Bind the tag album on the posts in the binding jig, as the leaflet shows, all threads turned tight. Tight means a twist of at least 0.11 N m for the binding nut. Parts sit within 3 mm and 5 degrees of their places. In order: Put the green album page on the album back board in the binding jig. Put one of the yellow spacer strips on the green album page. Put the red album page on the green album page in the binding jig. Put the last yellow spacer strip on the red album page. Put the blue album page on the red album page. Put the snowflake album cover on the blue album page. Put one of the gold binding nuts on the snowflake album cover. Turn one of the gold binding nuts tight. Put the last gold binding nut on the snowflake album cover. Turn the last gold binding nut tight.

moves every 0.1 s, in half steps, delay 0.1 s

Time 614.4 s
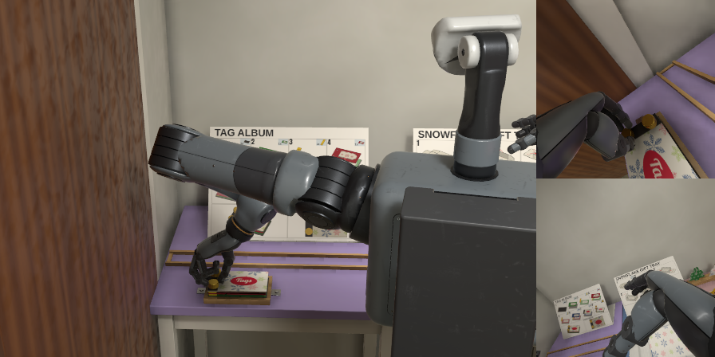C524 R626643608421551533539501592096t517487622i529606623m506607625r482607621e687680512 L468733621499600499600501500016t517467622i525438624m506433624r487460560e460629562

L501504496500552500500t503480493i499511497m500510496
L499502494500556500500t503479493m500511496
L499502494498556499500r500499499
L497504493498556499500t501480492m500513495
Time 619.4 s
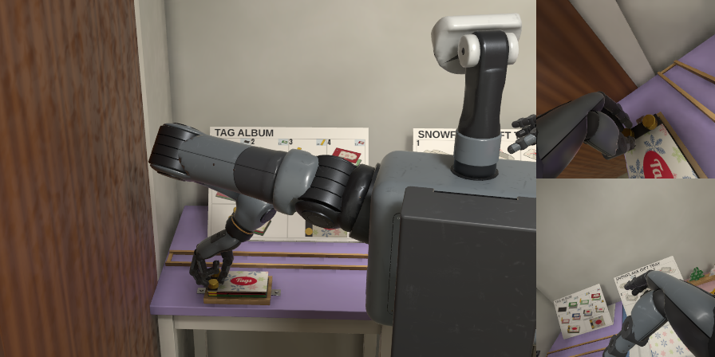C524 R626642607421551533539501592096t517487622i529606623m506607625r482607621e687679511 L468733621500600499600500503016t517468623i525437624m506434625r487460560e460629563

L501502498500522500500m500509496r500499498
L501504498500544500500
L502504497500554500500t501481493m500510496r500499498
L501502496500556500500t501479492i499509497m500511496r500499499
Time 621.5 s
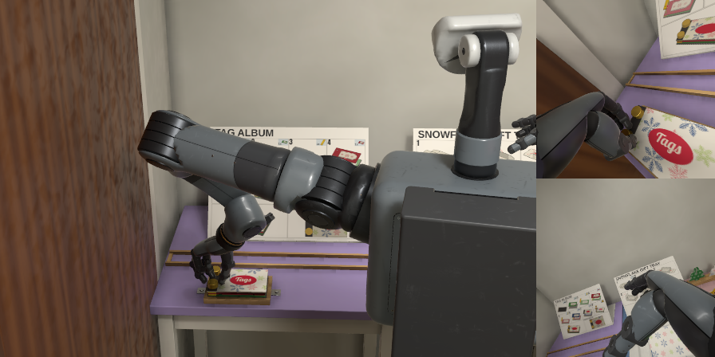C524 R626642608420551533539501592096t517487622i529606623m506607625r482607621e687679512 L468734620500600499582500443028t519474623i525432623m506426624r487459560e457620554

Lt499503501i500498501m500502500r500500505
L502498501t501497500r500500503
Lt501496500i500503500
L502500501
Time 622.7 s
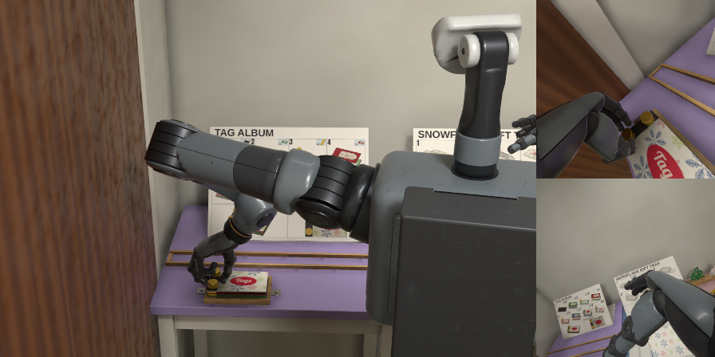C524 R626642608421551533539501592096t517487622i529606623m506607625r482607621e687679511 L468733621500600500600500492025t517472623i525432624m506430624r487460565e460628561

Lr500500501
hold
hold
Lt500495500i500504500m500506500
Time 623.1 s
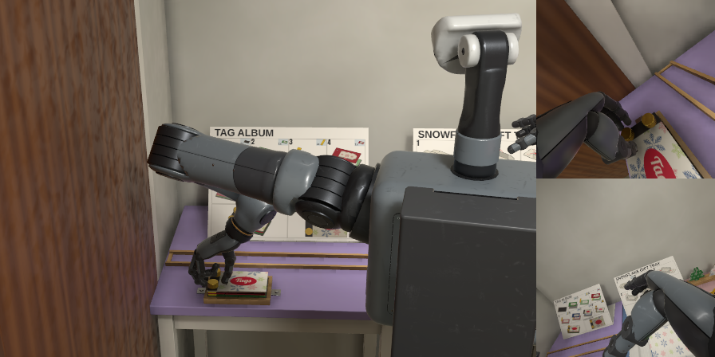C524 R626642607421551533539501592096t517487622i529606623m506607625r482607621e687679511 L468733621500600500600500498030t517476624i526430624m506430625r487460567e460629562

hold
Lt500495500i500504500m500501500
Lt500495500i500504500m500499499
Lt500496500i500504500
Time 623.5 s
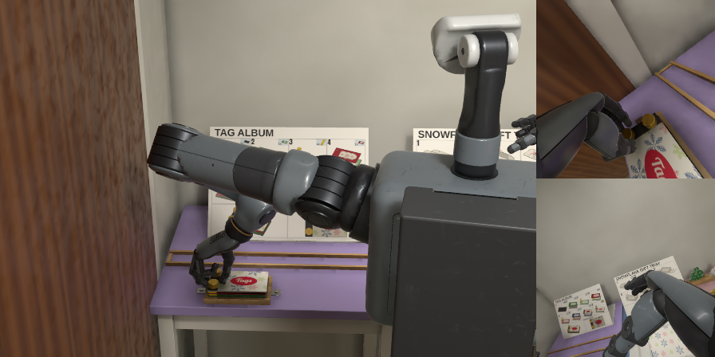C524 R626642607421551533539501592096t517487622i529606623m506607625r482607621e687679511 L468733621500600500600500498021t517471624i525435624m506432625r487460567e460629562

Lt500496500i500504500
Lt500497499i500501500m500503500
Lt501489496i500505498m500507498r500500498
Lt502481493i499509497m500511497r500500497
Lt502481493i499510496m500510496
Lt501484495i499509498m500509497r500500497
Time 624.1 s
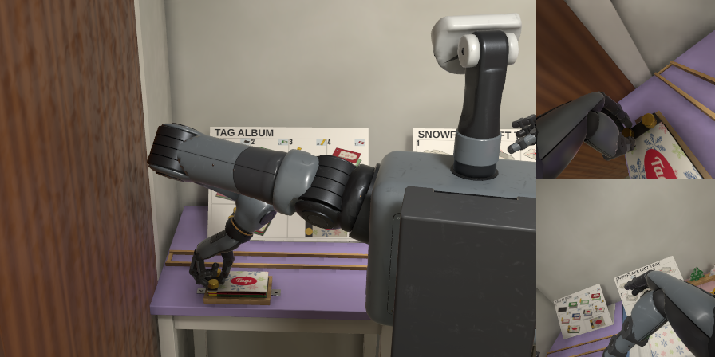C524 R626642607421551533539501592096t517487622i529606623m506607625r482607621e687679511 L468734621500600500600500498016t517467623i525437624m506433625r487460565e460629562

Li499508498r500500497
Lt502482494i499508498m500511496
Lt502483494m500510496r500500497
Lr500500497
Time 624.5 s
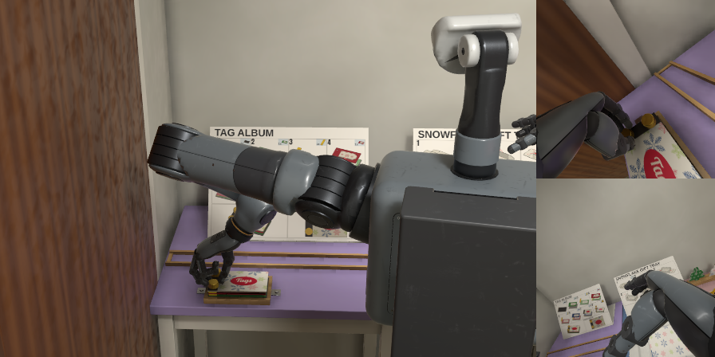C524 R626642607421551533539501592096t517487622i529606623m506607625r482607621e687679511 L468733621500600500600500498015t517467623i525438624m506433625r487460561e460629562

L499500497499510502500t503480493i499509497m500512496
L499502497499532502500t503477491i499511496m500513495r500499497
L499502497500550500500t502480493i499509497m500512496
L499502497500556500500t502478491i499510496m500513495
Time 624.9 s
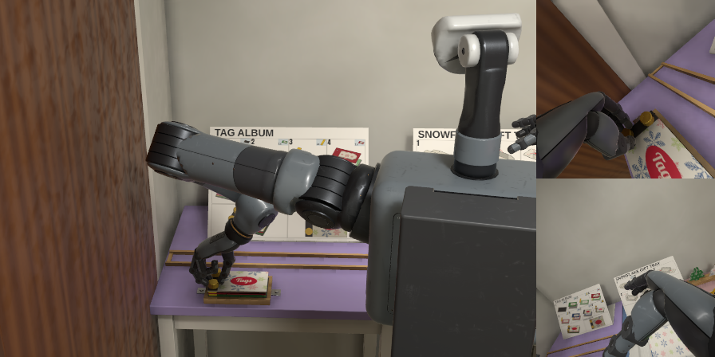C524 R626642608420551533539501592096t517487622i529606623m506607625r482607621e687679511 L468734621499600499597501477014t518466623i525439624m506434624r487459558e459626559

L499502494500556500500r500499499
L499502494498556499500t500479492r500498499
L497502493498546499500t499480492i500505498m500514494
L496500495500524500500
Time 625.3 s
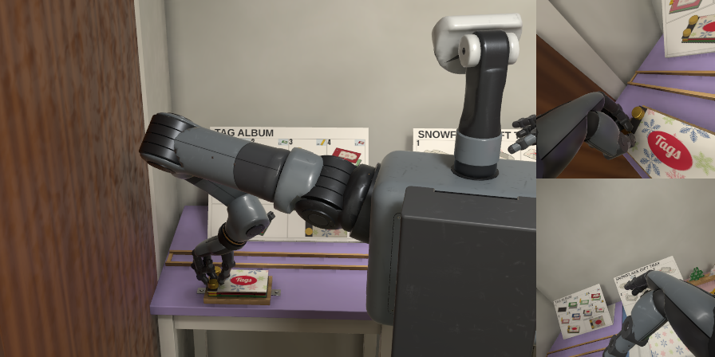C524 R626643608420551533539501592096t517487622i529606623m506607625r482607621e687679511 L469734621500600499581499442005t521461621i524446621m506434624r486457556e458621554

Lt497484494i500501501m500516494
Lt497485495i500503500m500515494
L495504497500500500500
hold
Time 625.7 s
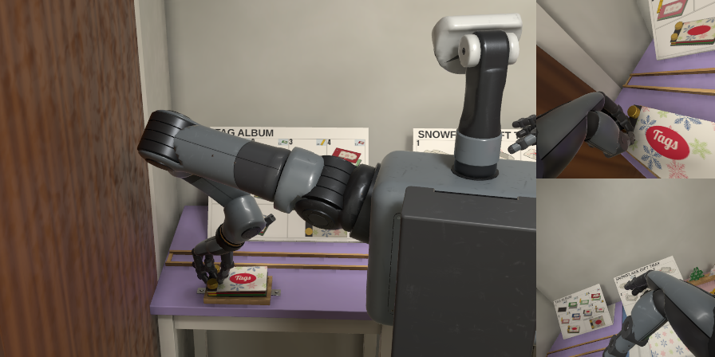C524 R626643608420551533539501592096t517487622i529606623m506607625r482607621e687679511 L469734621500600499579500439004t520461622i524447622m506434624r486457556e457620554

Lt496485494
L493502495t497488495m500512495
L493500495t499495498i500501499m500505498
Lt500501500i500499500m500499500
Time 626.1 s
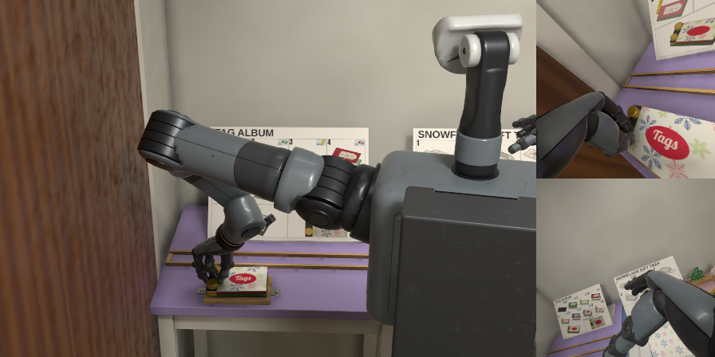C524 R626642607420551533539501592096t517487622i529606623m506607625r482607621e687679511 L469733621500600499579500439005t520461622i524447622m506434624r486457556e457620554

Lt500501500i500498500
L495500497t500501500i500497501m500498500
Lt499502500i500497501m500498500
Lt498507500i501493501m500495500r500500501
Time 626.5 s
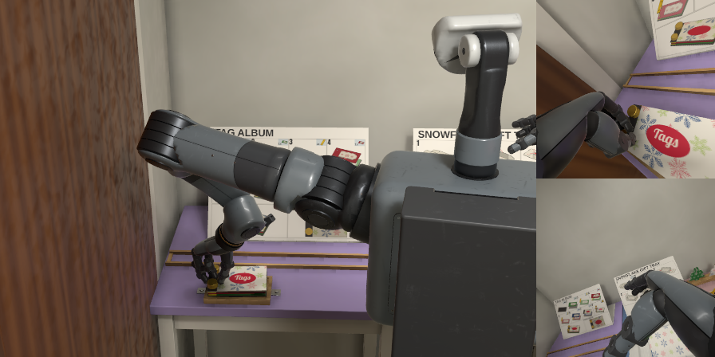C524 R626642608420551533539501592096t517487622i529606623m506607625r482607621e687679511 L469733621500600499579500439009t522464622i524445622m506431624r486457556e457620554

Lt496515501i501485502m500491500r500501505
Lt495517501i502482502m500494500r500503506
Li502483501m500499500r500502507
Lt498504500i501493501m500503500r500501506
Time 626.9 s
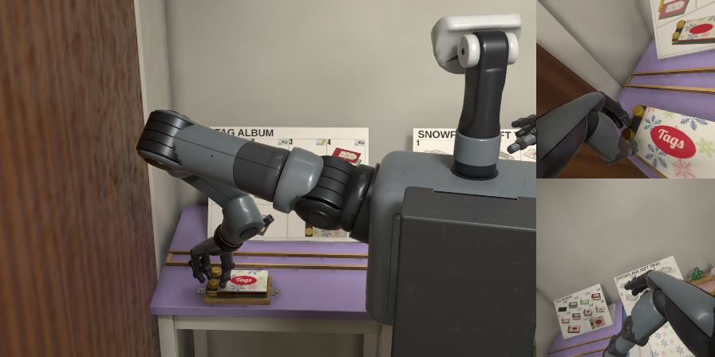C524 R626642607420551533539501592096t517487622i529606623m506607625r482607621e687679512 L468733620500600499579500439038t517480623i526427624m506424624r487459562e457620553

Lt500499500i500501500m500504500r500500504
Lm500502500
Lr500500501
hold
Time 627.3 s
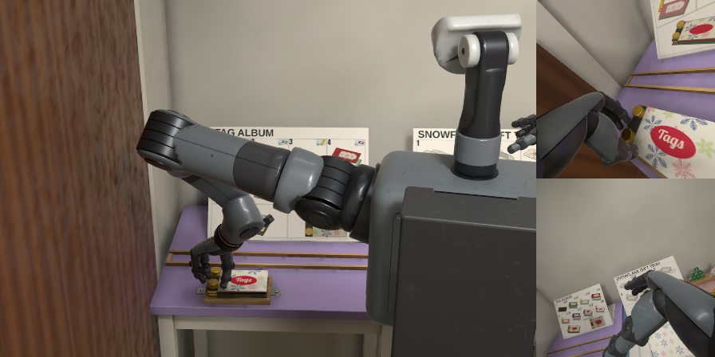C524 R626642607420551533539501592096t517487622i529606623m506607625r482607621e687679512 L468733620500600499579500439035t517479623i526427624m506428624r487459566e457620553

L502500501500496500500t500498500i500503500m500502500
L500498500500484500500t500496500i500501500
L499496502500468500500t500501500i500499500m500501500
L498496503500444500500t500498500i500501500m500501500
L499500502500430500500t501491498i500505499m500505498r500500498e511530537
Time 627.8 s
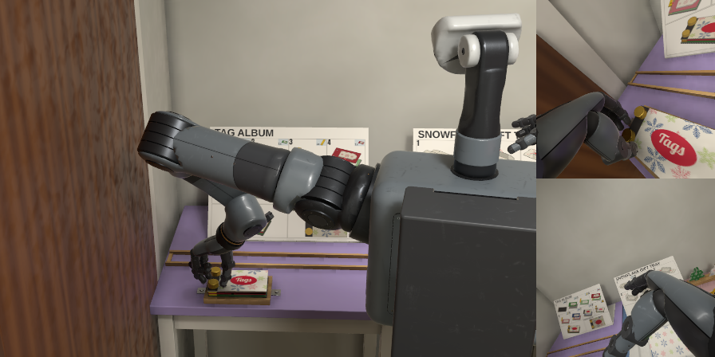C524 R626642607421551533539501592096t517487622i529606623m506607625r482607621e687679511 L468733621500600499589500454032t517477623i526428624m506429624r487459566e458623556

L501504503500436500500t500499500i500502500m500501500r500500501
L501504503499452502500t500496500i500501500m500502500r500501500
L500502500499474502500t499504501i500498501m500498501r500500501
hold
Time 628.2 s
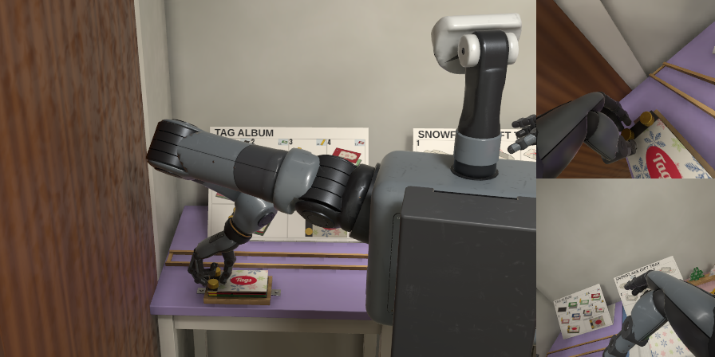C524 R626642608421551533539501592096t517487622i529606623m506607625r482607621e687679511 L468733621499600499600501495026t517473623i526431624m506431624r487460566e460628562

hold
Lt500502500
Lt500496500i500504500m500504500
Lt500495500i499505500
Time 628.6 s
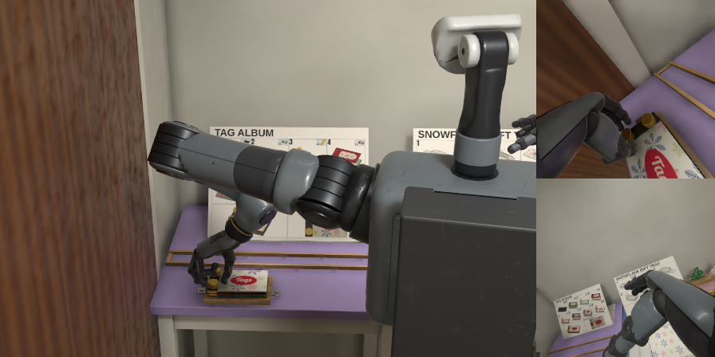C524 R626642607421551533539501592096t517487622i529606623m506607625r482607621e687679511 L468733621499600499600501496030t517476623i526430625m506430624r487459566e460628562

Li499506500m500505500
Lt500496500i499506500m500499500
Lt500496500i499506500m500499500
Lt500499500i499506500
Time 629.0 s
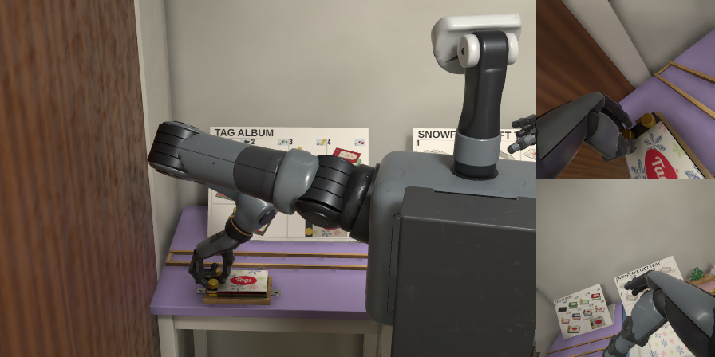C524 R626642607421551533539501592096t517487622i529606623m506607625r482607621e687679511 L468733621499600499600501496020t517471624i525436625m506433625r487459566e460628562

Li500502499m500502499
Lt501492497i500505498m500506498r500500498
L501500498t501486495i499507497m500508497r500500497
Lt501484495i499508497
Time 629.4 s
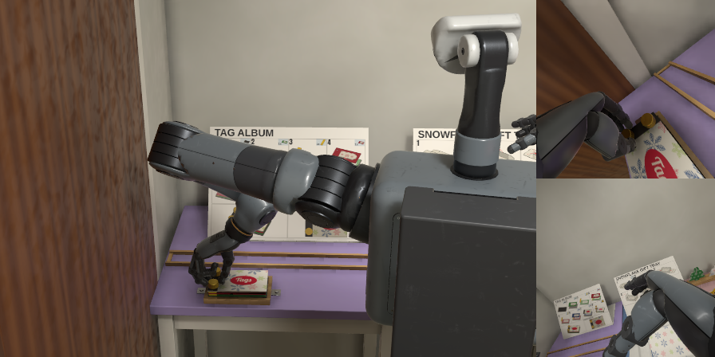C524 R626642608421551533539501592096t517487622i529606623m506607625r482607621e687679511 L468733621499600499600501496016t517469623i525439624m506434624r487459565e460628562

Lt501484495i499508497m500508497r500500497
Lr500500497
Lm500509497
Lt502482494i499509497m500510496r500500497
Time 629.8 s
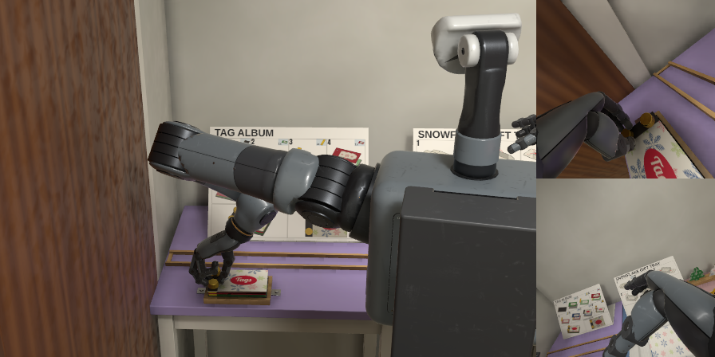C524 R626642608421551533539501592096t517487622i529606623m506607625r482607621e687679511 L468733621499600499600501496015t517468623i525440624m506434624r487459561e460628562

Lt502479493i499510497m500512496
L501500498500508500500t503478492r500499497
L501502498501528498500
L501504496501546498500i499510496m500513495r500499498
L501502496500554500500t502479492r500499498
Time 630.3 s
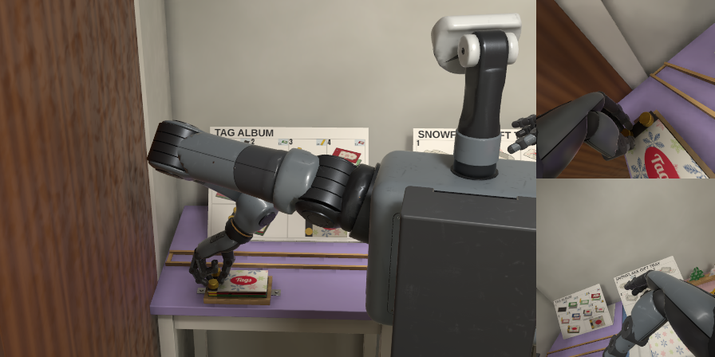C524 R626642608421551533539501592096t517487622i529606623m506607625r482607621e687679511 L468734622500600500598500482013t518467623i525441624m506433624r487459558e459626560

L499502494498556499500
L497502493498556499500t500481493i500504499m500514495r500499499
L497502493500550500500
L497504493500530500500t498485493i500504499
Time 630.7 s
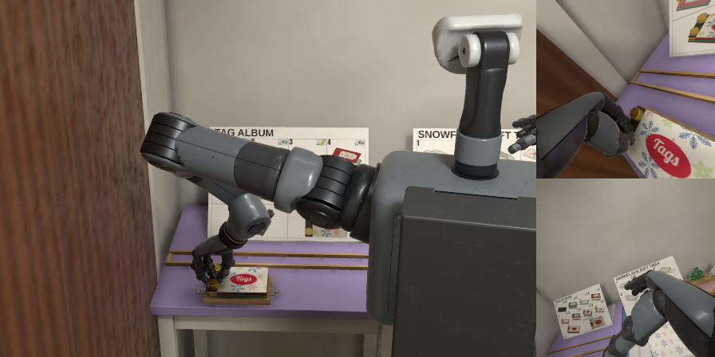C524 R626642608420551533539501592096t517487622i529606623m506607625r482607621e687679511 L469734621500600499583500444003t522460621i524447622m506434624r486457556e458620555

hold
hold
L498502496t498487495m500512495
Lt496496498i500497500m500507497r500501503
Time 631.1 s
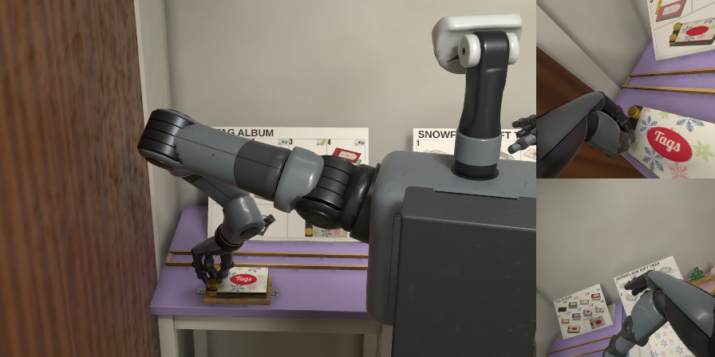C524 R626643608420551533539501592096t517487622i529606623m506607625r482607621e687679511 L469734621499600499578500438002t523459621i524447622m506434625r486457556e458620554

Lt494510502i501487502m500499499r500500506
Lt494518503i501485503m500494500r500502509
Lt493520503i502481503m500494500r500502507
Lt495517501m500494500r500501504
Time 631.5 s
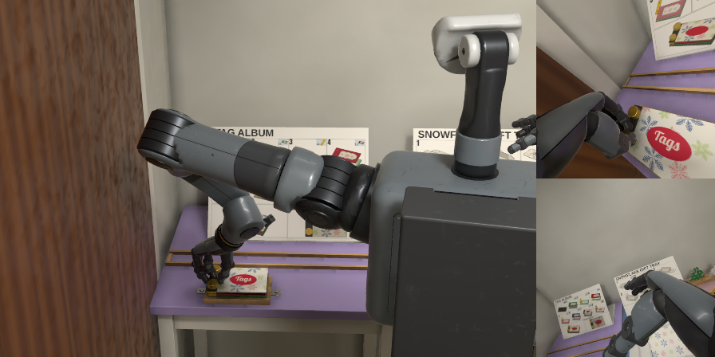C524 R626642607420551533539501592096t517487622i529606623m506607625r482607621e687679511 L469734621500600499578500438022t519471623i525435624m506430625r487459563e457620554

Lt498506500i500495500m500498500r500501502
Lt500498500i500502500m500502500r500500501
L500498500500490500500
L500496500500476500500
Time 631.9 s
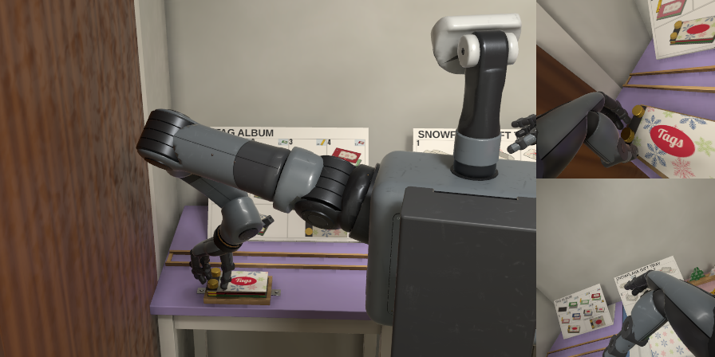C524 R626642607420551533539501592096t517487622i529606623m506607625r482607621e687679512 L468734620500600499579499438034t516479624i526428625m506428625r487460566e457620554

L501496503500458500500
L499498504500444500500
L501502503500444500500
L500504500500456500500
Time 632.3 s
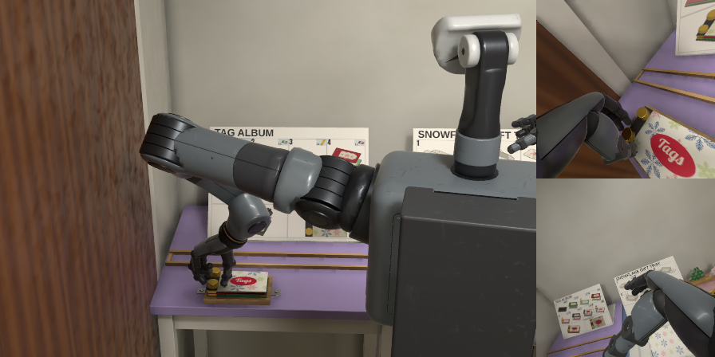C524 R626642607421551533539501592096t517487622i529606623m506607625r482607621e687679511 L468733621500600499595500468030t517477624i526430625m506430625r487460566e459625558

L500504500499474502500
hold
hold
hold
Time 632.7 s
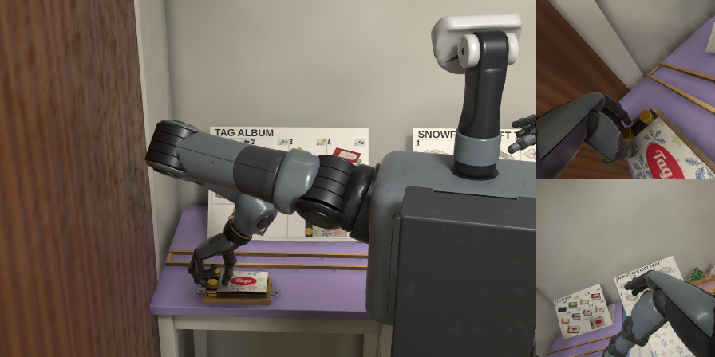C524 R626642607421551533539501592096t517487622i529606623m506607625r482607621e687679511 L468734621499600499599500484030t517477624i526430625m506430625r487460566e459627560

Lt500498500i500502500m500502500
Lt500495500i500505500m500505500
Lm500505500
Lt500495500i500505500m500501500
Lt500496500i500505500m500499500
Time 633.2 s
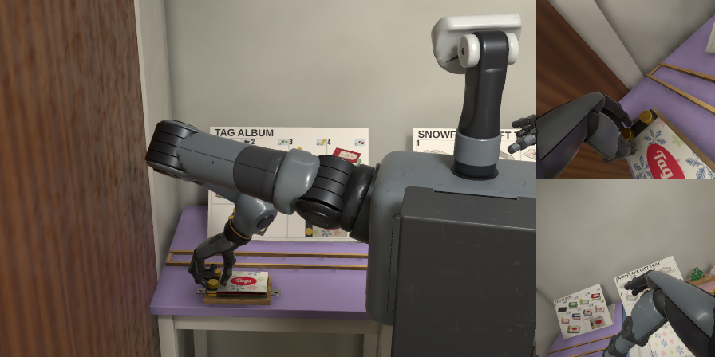C524 R626642607421551533539501592096t517487622i529606623m506607625r482607621e687679511 L468734621499600499599500484022t517472624i525434625m506433625r487460566e459627560

Lt500496500i500505500
Lt500500499i500501500m500501500
Lt501493498i500504499m500505499r500500499
Lt501486495i499507497m500508497r500500497
Lt502482495i499510497m500509497
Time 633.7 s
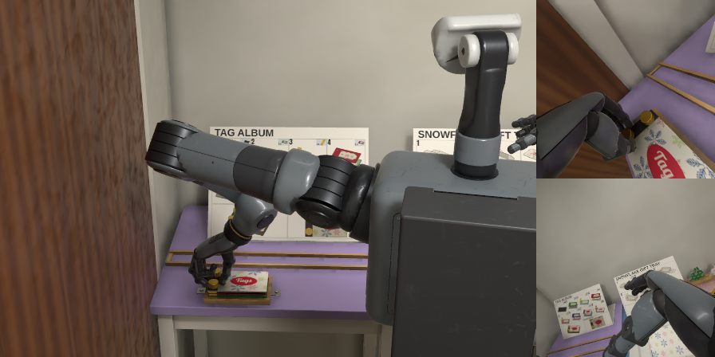C524 R626642607421551533539501592096t517487622i529606623m506607625r482607621e687679511 L468734621499600499599500483018t517470623i525437625m506433625r487460566e459627560

Lr500500497
Lr500500497
Lm500509497
Lt501485495r500500497
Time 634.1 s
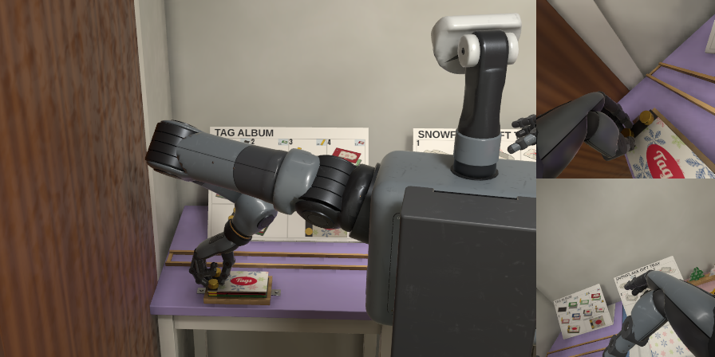C524 R626642608421551533539501592096t517487622i529606623m506607625r482607621e687679511 L468734621499600499599500483016t517468623i525438625m506434625r487460562e459627560

Lt501482494i499509497m500510496r500500497
L501500498500502500500t502478492i499511496m500512495
L501500498500522500500i499512496r500499497
L499502497501544498500m500513495
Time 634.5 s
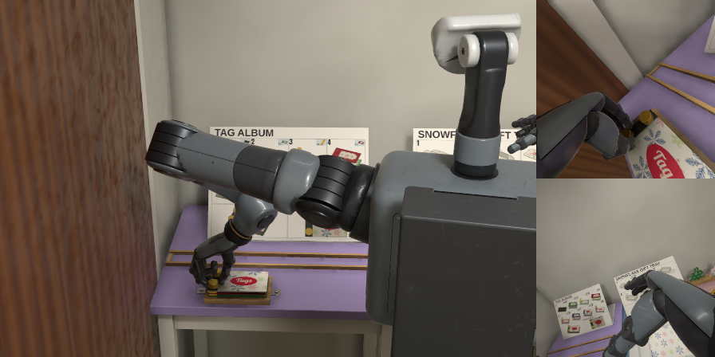C524 R626642608421551533539501592096t517487622i529606623m506607625r482607621e687679511 L468734621499600499597500477015t517467623i525439624m506434624r487459559e459626560

L501500496501554498500
L501500496500556500500t500478491m500512495r500499499
L499502494500556500500t499478491m500515494r500498499
L496502495500554500500
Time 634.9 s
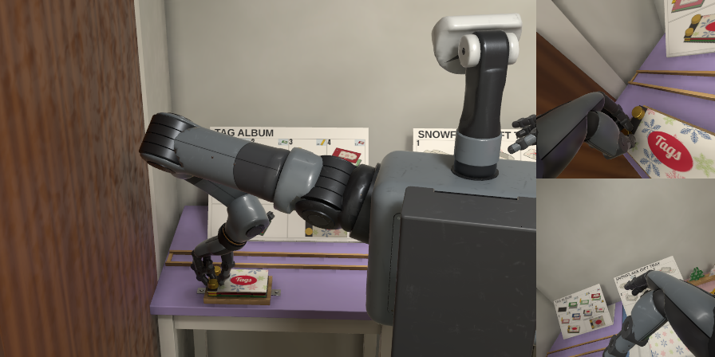C524 R626642608420551533539501592096t517487622i529606623m506607625r482607621e687679511 L469734621500600499581500441008t520464622i524445623m506433625r487458557e458620554

L497502493500536500500t498481493i500504499
Lt497486495i500503499m500514495
Lt496486495i500504499m500516494
Lt500484493i500505498m500512495
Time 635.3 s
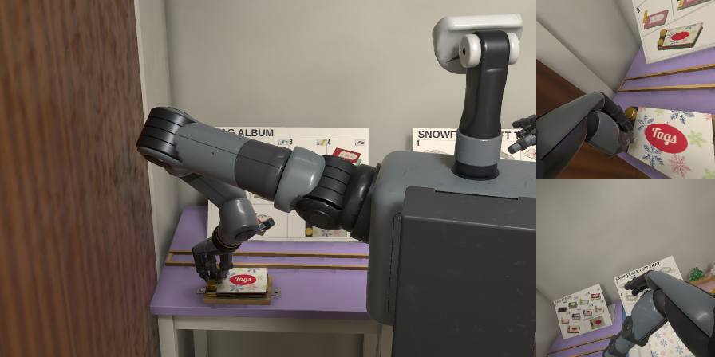C524 R626643608420551533539501592096t517487622i529606623m506607625r482607621e687679511 L469734621500600500570500428000t520458621i524447622m506437624r486457556e457618553

hold
R497498498 L494504491t500490496i500503499m500507498
L492502490t500499500i500501500m500501500
Lt499501500i500499500m500499500
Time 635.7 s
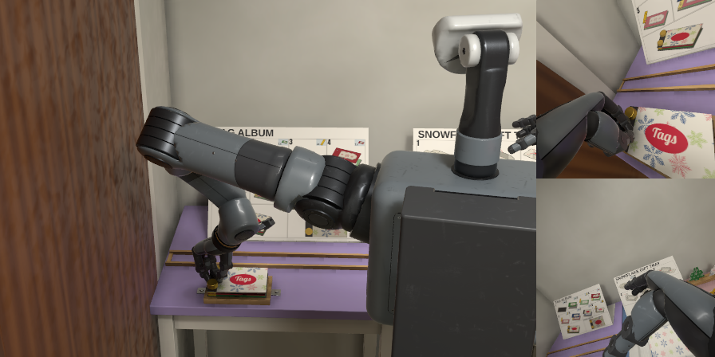C524 R626642608420551533539501592096t517487622i529606623m506607625r482607621e687679511 L469733621500600500570500428000t521458621i524447622m506437624r486457556e457618552

L493504493t499502500i500499500m500499500
L495504494t499502500i500498500m500498500
Lt498503500i500497500m500498500
Lt497512501i501488501m500492500r500501503
Lt495519502i502482502m500488500r500502506
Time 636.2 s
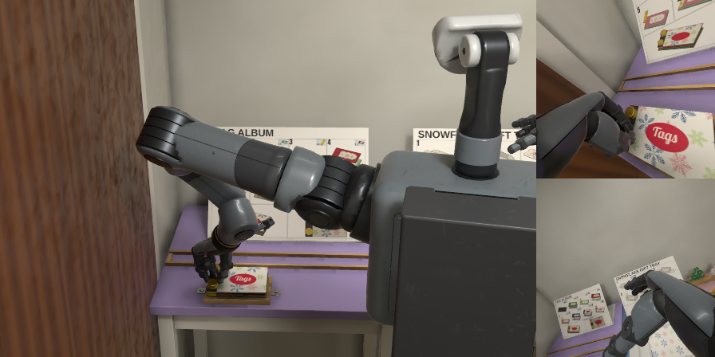C524 R626642608420551533539501592096t517487622i529606623m506607625r482607621e687679512 L469733621500600500570500429005t522461621i524444622m506434624r486457556e457618552

Lt494521502i502483502m500488500r500503507
R500500500 Lt495514501i501491501m500496500r500502507
R503500499 Lt498504501i500498501m500503501
L503498502t500498500m500506500r500500503
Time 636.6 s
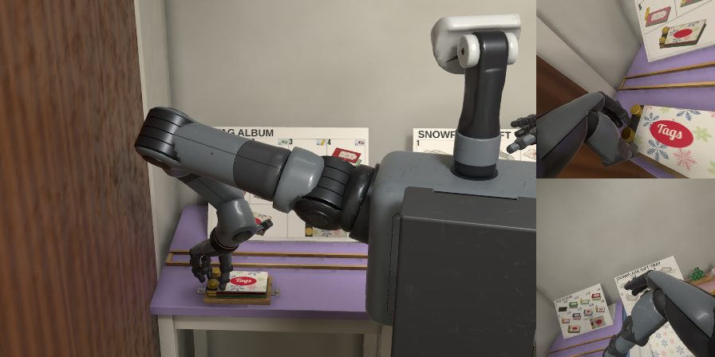C524 R626642608420551533539501592096t517487622i529606623m506607625r482607621e687679512 L468734620500600499570499429041t516482623i526427624m506423624r487460564e457618552

Lt501496500i500502500m500504500
L502500501i500501500m500502500r500500501
Li500502500
L498498499500492500500t500499500i500501500
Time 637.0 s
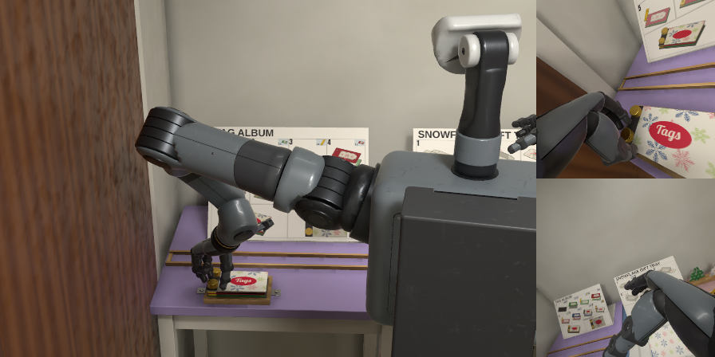C524 R626642607420551533539501592096t517487622i529606623m506607625r482607621e687679511 L469734620500600499570499429035t517479623i526428625m506428624r487460566e457618552

L498496499500478500500t501493499i500504499m500503499r500500499
R500500500 L499496502500456500500t500498500i500501500m500502500r500500501
L501498503500436500500t500495499i500503499m500503499r500500499
L501502503500434500500t500502501i500499501m500500501r500500501
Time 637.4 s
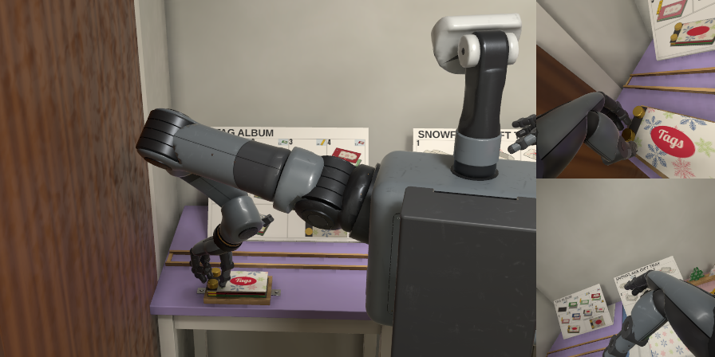C524 R626642607421551533539501592096t517487622i529606623m506607625r482607621e687679511 L468733620500600499585500448029t517475623i526430624m506430624r487460566e458622555

L501504503500444500500
L500504500499464502500
L500502500499486502500
hold
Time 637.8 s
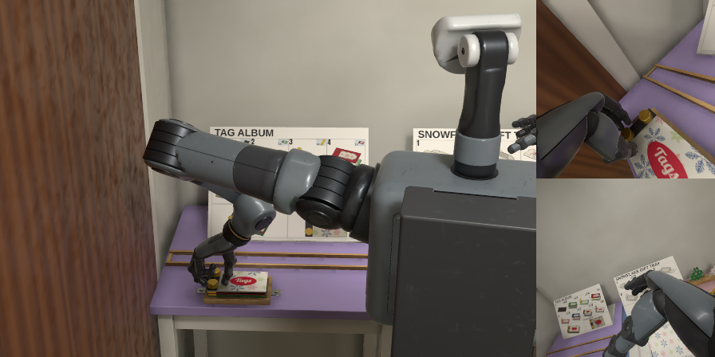C524 R626642608421551533539501592096t517487622i529606623m506607625r482607621e687679511 L468734621499600499598501480031t517477624i526430625m506430625r487460567e459627560

hold
L498500499t500497500i500503500m500502500
L496500495t500494500i499507500m500506500
Lt500494500
